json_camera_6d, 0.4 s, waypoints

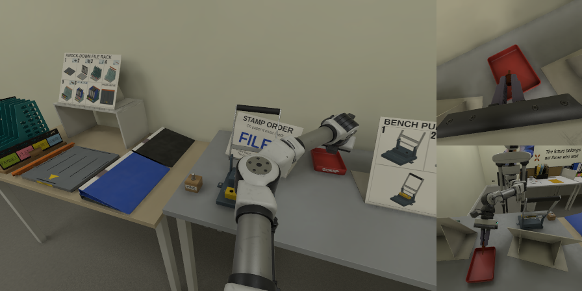R 458 13 781, 36 32 88, 85 28 -45, 10. Camera 515, 0 -86 -51
{"arm": {"position": [0.458, 0.013, 0.781], "rotation": [0.386, -0.907, 0.172, 0.850, 0.276, -0.448], "gripper": 0.010}}

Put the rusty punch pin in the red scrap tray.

{"arm": {"position": [0.467, 0.021, 0.798], "rotation": [0.376, -0.915, 0.146, 0.850, 0.278, -0.447], "gripper": 0.000}}
